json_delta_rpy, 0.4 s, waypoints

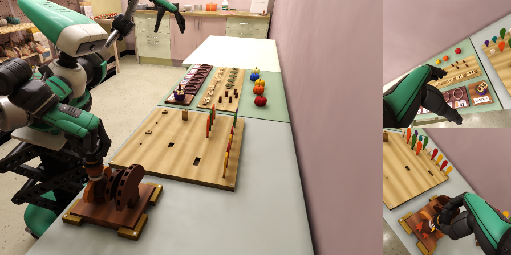R 373 -491 150, -1 1 -100, 100 9 0, 21, tips 14 29 124, 24 64 125, 6 66 126, -10 41 57, -21 40 52. L 520 196 311, 0 0 -100, -100 0 0, 96, tips 15 12 123, 21 -106 124, 4 -106 125, -13 -107 122, -28 -104 102. Base. Camera 600 -957 502, 2 86 -52, 100 -1 2

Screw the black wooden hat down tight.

{"right": {"position": {"x": -1.4, "y": -0.5, "z": -0.3}, "rotation": {"roll": -0.7, "pitch": 0.5, "yaw": -45.3}, "grip": 0.07, "thumb": {"thumb_x": 3.0, "thumb_y": 16.0, "thumb_z": -5.0}, "index": {"index_x": -1.8, "index_y": -9.8, "index_z": -3.0}, "middle": {"middle_x": -0.7, "middle_y": -9.6, "middle_z": -3.1}, "ring": {"ring_x": 0.0, "ring_y": 0.6, "ring_z": -0.8}, "little": {"little_x": 0.2, "little_y": 0.6, "little_z": -0.6}}, "left": {"position": {"x": -0.4, "y": -1.0, "z": 0.8}, "rotation": {"roll": 0.0, "pitch": -0.1, "yaw": 0.0}}, "base": {"forward": -0.5, "left": -0.7, "turn_left": -0.1}}
